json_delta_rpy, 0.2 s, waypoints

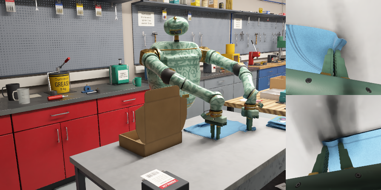R 546 -105 14, 0 0 -100, -98 -20 0, 22. L 555 158 15, 1 -1 -100, 95 -33 1, 4. Base. Camera 1544 -1093 525, -86 47 -19, 48 88 -4

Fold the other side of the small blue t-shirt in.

{"right": {"position": {"x": 4.4, "y": 1.0, "z": -2.5}, "rotation": {"roll": 0.2, "pitch": 0.0, "yaw": 0.0}, "grip": 0.25}, "left": {"position": {"x": -0.9, "y": 0.3, "z": -3.6}, "rotation": {"roll": 0.1, "pitch": 0.3, "yaw": 0.0}, "grip": 0.00}, "base": {"forward": 0.0, "left": 0.1, "turn_left": 0.0}}
